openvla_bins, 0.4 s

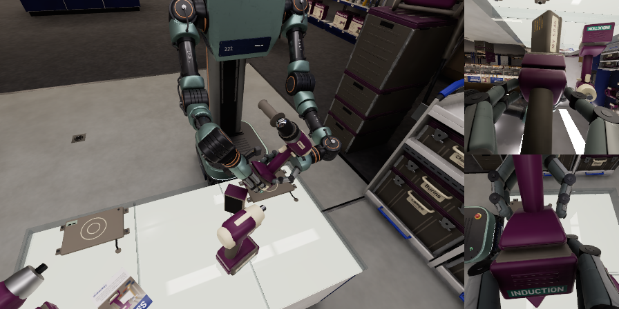R 77 83 744, 51 46 73, 36 65 -66, 67, tips 0 -50 149, 12 33 153, -12 34 154. L 132 58 764, -93 34 -14, 34 68 -65, 71, tips 0 44 145, 12 -43 147, -12 -44 146. Camera 746, 3 -71 -71

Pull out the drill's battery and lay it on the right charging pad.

128 128 128 128 128 128 105 128 128 129 128 128 128 128 128 128 122 127 125 126 115 128 143 128 128 128 128 128 128 128 128 128
